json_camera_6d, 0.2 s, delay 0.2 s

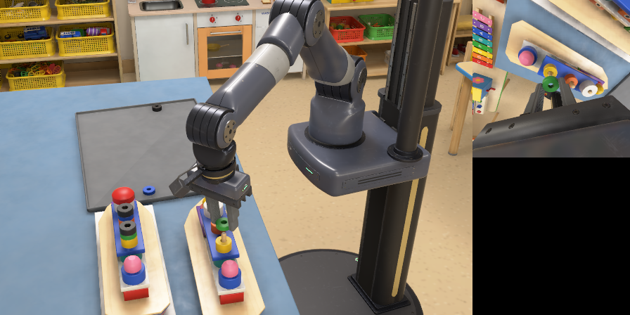R -23 120 1131, 9 77 63, -83 -29 47, 31. Base. Camera 865, 0 -86 -51
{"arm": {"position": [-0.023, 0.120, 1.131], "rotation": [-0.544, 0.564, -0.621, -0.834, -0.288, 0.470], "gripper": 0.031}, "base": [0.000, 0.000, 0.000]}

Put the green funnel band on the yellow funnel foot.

{"arm": {"position": [-0.023, 0.124, 1.134], "rotation": [-0.544, 0.564, -0.621, -0.835, -0.288, 0.470], "gripper": 0.020}, "base": [0.000, 0.000, 0.000]}
